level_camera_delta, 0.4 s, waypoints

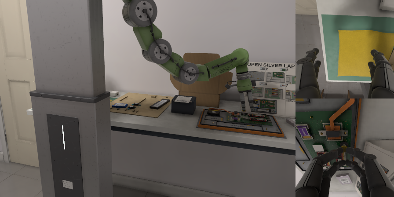R 507 360 1166, 23 97 -7, 30 0 95, 5, tips 19 -11 145, 18 10 145, -18 7 146, -18 -6 146. L -475 285 1495, 0 100 0, 96 0 -29, 126, tips 18 74 147, 18 -74 147, -18 -74 147, -18 74 147. Base. Camera 1220, 0 26 96, 100 -1 0

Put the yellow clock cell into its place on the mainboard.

R499513500500500500497t500501499i500498499m500495498r500505498 L500500500500500500500 B500500500
